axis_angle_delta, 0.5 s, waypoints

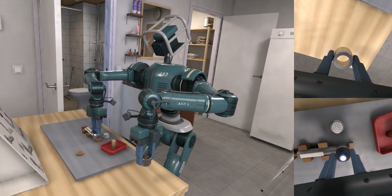R 481 -35 69, 0 1 -100, 0 100 1, 33. L 519 340 106, -1 0 -100, -100 0 1, 43. Base. Camera 963 755 467, -70 -67 -24, -70 71 7

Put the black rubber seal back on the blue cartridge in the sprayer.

right position: 0.0 0.0 0.8; rotation: -0.99 0.11 0.03 0.2; gripper: 4.8
left position: 0.0 0.0 0.0; rotation: 0.17 0.10 -0.98 0.1; gripper: 3.4
base: 0.0 0.0 0.0
